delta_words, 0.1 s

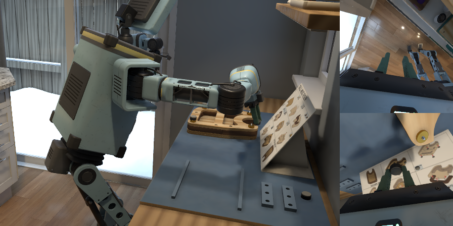R 406 501 1413, 31 93 -18, 48 1 88, 30. L -67 483 1943, 0 100 1, 14 1 -99, 35. Base. Camera 638, 2 33 94, 100 -5 0

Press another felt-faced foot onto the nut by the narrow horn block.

R right 9 up 1 away 59 tipright 1 close 30 L right 0 tipaway 0 B500500500
